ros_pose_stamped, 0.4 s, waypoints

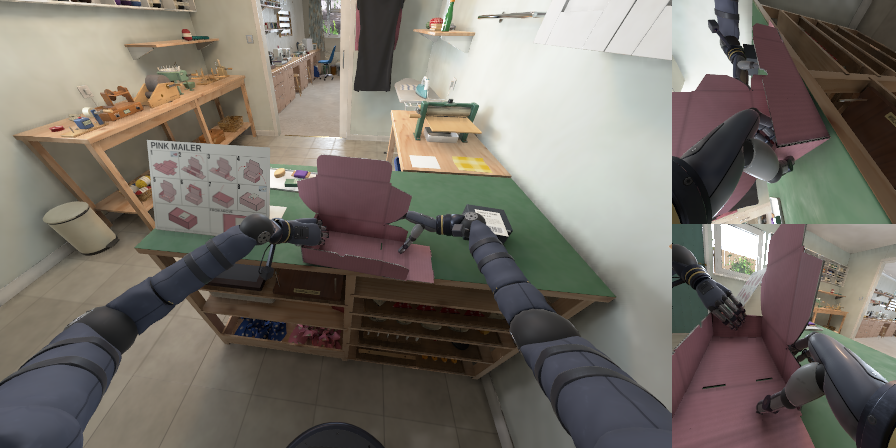R 650 -162 37, -10 66 -74, 65 61 46, 92, tips 25 -5 125, 19 101 125, 4 102 125, -13 96 121, -28 97 106. L 621 97 42, 67 3 -74, -3 100 1, 22, tips 14 -31 123, 21 -67 124, 4 -69 124, -13 -67 121, -27 -69 109. Base. Head 2 42. Camera 131 3 549, 74 2 -67, 3 -100 0
right_pose: {position: {x: 0.6496, y: -0.1618, z: 0.0367}, orientation: {x: -0.306, y: -0.881, z: -0.319, w: 0.168}}
right_gripper: {position: 0.0915}
right_thumb: {thumb_x: 0.0250, thumb_y: -0.0048, thumb_z: 0.1251}
right_index: {index_x: 0.0192, index_y: 0.1015, index_z: 0.1254}
right_middle: {middle_x: 0.0039, middle_y: 0.1019, middle_z: 0.1254}
right_ring: {ring_x: -0.0126, ring_y: 0.0964, ring_z: 0.1212}
right_little: {little_x: -0.0278, little_y: 0.0975, little_z: 0.1059}
left_pose: {position: {x: 0.6213, y: 0.0973, z: 0.0423}, orientation: {x: -0.013, y: 0.933, z: 0.010, w: 0.361}}
left_gripper: {position: 0.0222}
left_thumb: {thumb_x: 0.0138, thumb_y: -0.0309, thumb_z: 0.1227}
left_index: {index_x: 0.0212, index_y: -0.0674, index_z: 0.1245}
left_middle: {middle_x: 0.0042, middle_y: -0.0686, middle_z: 0.1241}
left_ring: {ring_x: -0.0126, ring_y: -0.0666, ring_z: 0.1214}
left_little: {little_x: -0.0275, little_y: -0.0688, little_z: 0.1093}
base: {forward: 0.0000, left: 0.0000, turn_left: 0.000}
head: {pan: 0.034, tilt: 0.733}

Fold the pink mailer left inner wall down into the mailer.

right_pose: {position: {x: 0.6479, y: -0.1604, z: 0.0253}, orientation: {x: -0.302, y: -0.884, z: -0.318, w: 0.164}}
right_gripper: {position: 0.0917}
right_thumb: {thumb_x: 0.0150, thumb_y: -0.0070, thumb_z: 0.1245}
right_index: {index_x: 0.0209, index_y: 0.1019, index_z: 0.1252}
right_middle: {middle_x: 0.0039, middle_y: 0.1014, middle_z: 0.1255}
right_ring: {ring_x: -0.0127, ring_y: 0.0964, ring_z: 0.1211}
right_little: {little_x: -0.0278, little_y: 0.0974, little_z: 0.1060}
left_pose: {position: {x: 0.6266, y: 0.0990, z: 0.0396}, orientation: {x: 0.004, y: 0.930, z: 0.001, w: 0.368}}
left_gripper: {position: 0.0041}
left_thumb: {thumb_x: 0.0160, thumb_y: -0.0395, thumb_z: 0.1208}
left_index: {index_x: 0.0207, index_y: -0.0614, index_z: 0.1235}
left_middle: {middle_x: 0.0042, middle_y: -0.0657, middle_z: 0.1241}
left_ring: {ring_x: -0.0126, ring_y: -0.0642, ring_z: 0.1214}
left_little: {little_x: -0.0275, little_y: -0.0662, little_z: 0.1093}
base: {forward: 0.0000, left: 0.0000, turn_left: 0.001}
head: {pan: 0.032, tilt: 0.733}
